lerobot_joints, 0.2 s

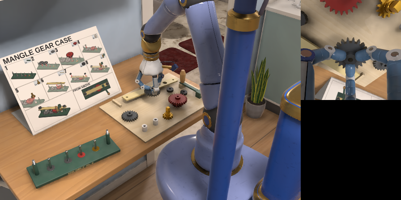R joints 18 25 5 110 -3 46 -108, 478 -100 75, -1 0 -100, -12 99 1, 17, tips 0 -18 132, 14 9 132, -13 6 130. Torso joints 530. Base. Camera -393 658 843, 62 -53 -58, -66 -75 -1
{"j1.pos": 17.7, "j2.pos": 25.4, "j3.pos": 5.1, "j4.pos": 109.6, "j5.pos": -2.9, "j6.pos": 45.6, "j7.pos": -108.1, "grip.pos": 12, "thumb_x.pos": 0.0, "thumb_y.pos": -17.7, "thumb_z.pos": 131.5, "index_x.pos": 14.0, "index_y.pos": 9.2, "index_z.pos": 131.5, "middle_x.pos": -13.2, "middle_y.pos": 6.3, "middle_z.pos": 130.1, "t1.pos": 530.1, "forward.pos": 0.0, "left.pos": 0.0, "turn_left.pos": 0.0}

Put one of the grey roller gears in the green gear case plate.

{"j1.pos": 14.8, "j2.pos": 22.6, "j3.pos": 6.2, "j4.pos": 111.0, "j5.pos": -3.0, "j6.pos": 47.1, "j7.pos": -105.1, "grip.pos": 2, "thumb_x.pos": 0.0, "thumb_y.pos": -12.3, "thumb_z.pos": 128.4, "index_x.pos": 6.8, "index_y.pos": 2.8, "index_z.pos": 126.4, "middle_x.pos": -8.3, "middle_y.pos": 4.2, "middle_z.pos": 127.0, "t1.pos": 530.3, "forward.pos": 0.1, "left.pos": 0.1, "turn_left.pos": 0.0}
